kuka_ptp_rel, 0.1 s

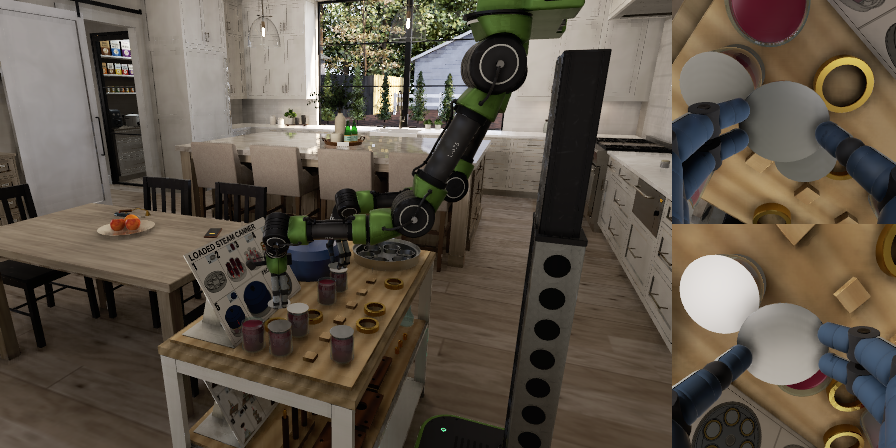R joints -32 17 72 -38 -77 -105, 546 -6 948, -2 0 -100, -78 62 2, 45, tips 0 -31 145, 12 31 146, -12 31 146. L joints 17 19 68 38 -76 104, 597 317 948, -2 1 -100, 60 -80 -2, 45, tips 0 30 144, 12 -31 147, -12 -32 146. Torso joints 828. Base. Camera 16 1293 1516, 36 -88 -29, -92 -38 0

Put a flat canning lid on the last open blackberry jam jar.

R: PTP_REL {A1 -0.71, A2 2.15, A3 -3.28, A4 -0.01, A5 1.05, A6 0.52}
R: GRIP(29.7)
L: PTP_REL {A1 0.89, A2 2.39, A3 -3.76, A4 0.27, A5 1.19, A6 -0.99}
L: GRIP(30.0)
